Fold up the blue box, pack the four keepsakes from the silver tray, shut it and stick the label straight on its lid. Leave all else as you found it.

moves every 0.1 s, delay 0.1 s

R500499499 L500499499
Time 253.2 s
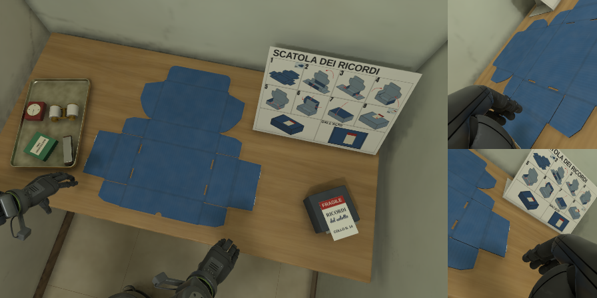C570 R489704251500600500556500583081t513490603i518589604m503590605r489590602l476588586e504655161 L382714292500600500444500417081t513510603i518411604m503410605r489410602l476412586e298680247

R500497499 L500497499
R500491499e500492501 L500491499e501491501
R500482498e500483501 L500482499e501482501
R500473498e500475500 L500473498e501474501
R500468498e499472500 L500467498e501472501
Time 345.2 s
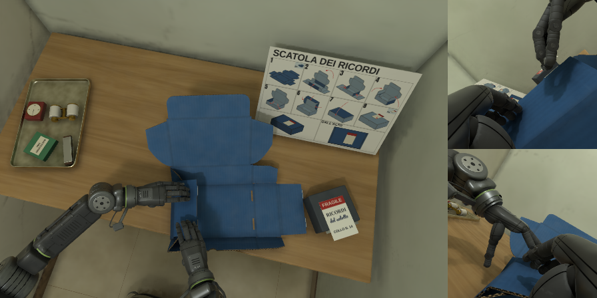C570 R466727263468583545485449584081t512489603i518589604m503590605r490590602l476588586e520716159 L458731292553585507416553490081t513510603i518411604m504411605r489410603l476412586e362711237

R498513506 Lm500501500
R499508504
hold
hold
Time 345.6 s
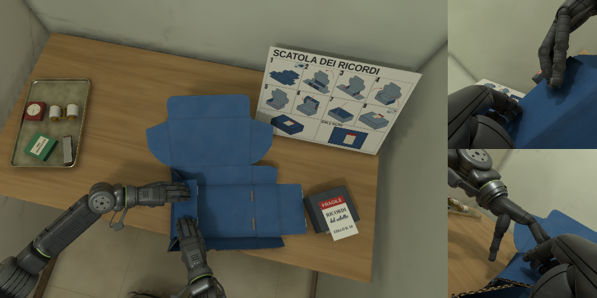C570 R465731265468583545485449584081t513489603i518589604m503590605r490590602l476588586e518718160 L458731292553585507416553490081t513510603i518411604m504411605r489410603l476412586e362711237

R500500500
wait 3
Rt500501500
Rr499499499
Lm499501501
hold
hold
Rr500499501
L498499499499500500500
R499501500 L490494499497499500500m500501500
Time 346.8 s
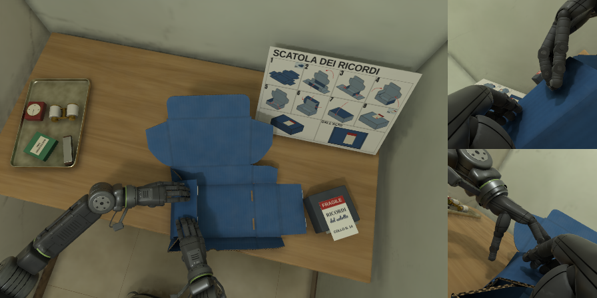C570 R466731265468583545485449584081t513490603i518589604m503590605r489590601l476588586e518718160 L458731292553585507416553490081t513510603i518411604m503411606r489410603l476412586e362711237

R499503502 L480487499494497500500
R499504502 L473487500489494500500m500500499
L470491500484492499500
Rr499498501 L472497501481490499500m500499500
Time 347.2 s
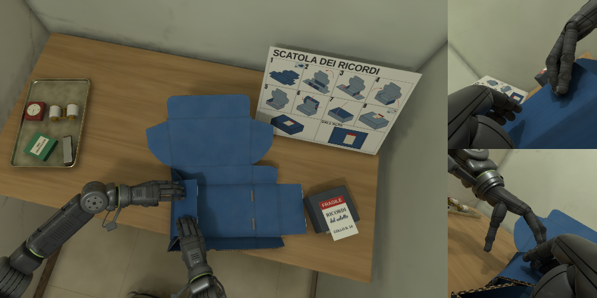C570 R465732266468583545485448584081t513489603i518589604m503590605r490591602l476588586e518718161 L453728292553585503416552484081t513510603i518411604m503412606r489410603l476412586e357711237

L474499502480489499500
L478501503480489499500
Rr498497501 L481502504480489499500
L485502505480489499500
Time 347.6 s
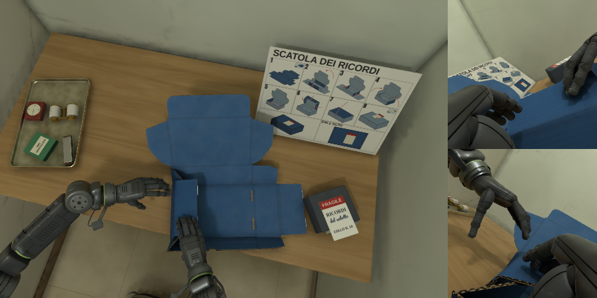C570 R465732266468583545485448584081t513490603i518589604m503590605r490591602l476588586e518718161 L444728292554583490420547462081t513510603i518411604m503410606r489410603l476412586e350711236

L488502506480489499500
Rr499497502 L491503507480490499500
L492504508480490499500
Rr499496501 L494504509480489499500
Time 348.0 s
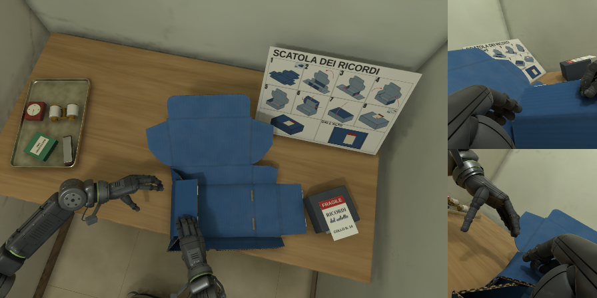C570 R465732266468583545485448584081t513489603i518589604m503590605r489591602l476588586e518718161 L439728293558579478427537442081t513510603i518411604m503410606r489410603l476412586e348710235

Rr499496501 L494504509480489499500
L496504510480489499500
L496505510481489499500
L497505510481489499500
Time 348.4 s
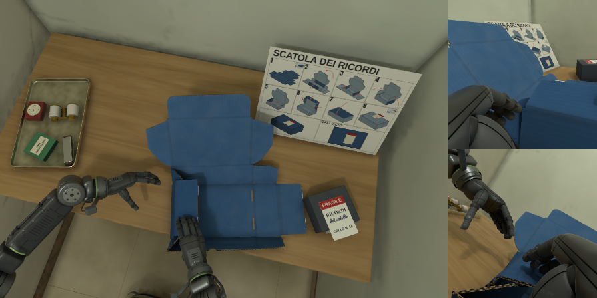C570 R465732266468583546485448584081t513489603i518589604m503590605r489591602l476588586e518718161 L437730297562571467436521426081t513510603i518411604m503410606r489410603l476412586e349710236

L497505510481489499500e504495506
Rr500496501 L498504510480489499500
L498504510480489499500
L498505510480489500500
